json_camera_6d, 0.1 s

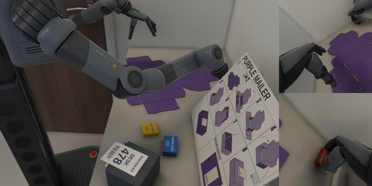R 368 24 963, 2 88 48, 100 0 -3, 59, tips 17 6 124, 27 82 125, 6 82 125, -15 76 121. L 12 -283 1141, 11 80 59, -98 17 -4, 96, tips 17 13 122, 29 -106 123, 6 -107 125, -18 -107 121. Base. Camera 1394, -2 -81 -59
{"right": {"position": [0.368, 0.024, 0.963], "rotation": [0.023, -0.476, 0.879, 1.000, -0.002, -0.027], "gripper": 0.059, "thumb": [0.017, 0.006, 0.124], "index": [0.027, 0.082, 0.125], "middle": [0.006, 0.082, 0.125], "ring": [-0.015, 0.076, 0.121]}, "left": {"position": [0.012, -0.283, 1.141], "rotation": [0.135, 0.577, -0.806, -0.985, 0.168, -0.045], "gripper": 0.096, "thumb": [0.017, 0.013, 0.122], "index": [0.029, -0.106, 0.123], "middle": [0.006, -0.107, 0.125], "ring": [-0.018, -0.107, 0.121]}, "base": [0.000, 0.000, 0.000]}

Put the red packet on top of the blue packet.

{"right": {"position": [0.367, 0.020, 0.961], "rotation": [0.023, -0.476, 0.879, 1.000, 0.000, -0.026], "gripper": 0.044, "thumb": [0.018, 0.016, 0.124], "index": [0.027, 0.076, 0.125], "middle": [0.006, 0.078, 0.124], "ring": [-0.015, 0.076, 0.121]}, "left": {"position": [0.013, -0.283, 1.141], "rotation": [0.135, 0.577, -0.806, -0.985, 0.167, -0.045], "gripper": 0.096, "thumb": [0.017, 0.013, 0.122], "index": [0.029, -0.106, 0.123], "middle": [0.006, -0.107, 0.125], "ring": [-0.018, -0.107, 0.121]}, "base": [0.000, 0.000, 0.000]}
